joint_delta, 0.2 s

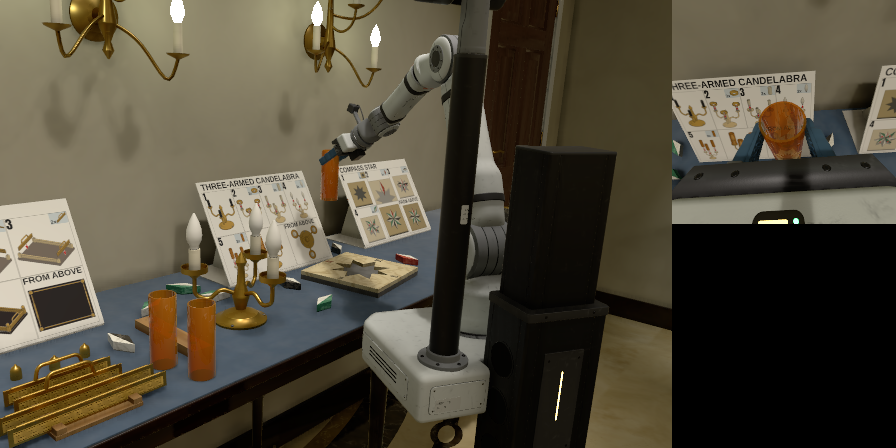R joints -1 18 102 72 25 91, 718 97 1110, 72 41 -57, 51 -86 2, 51. Torso joints 449. Base. Camera -933 681 1333, 91 -34 -23, -34 -94 4

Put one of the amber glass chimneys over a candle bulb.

R461453537477516519494 B500500500
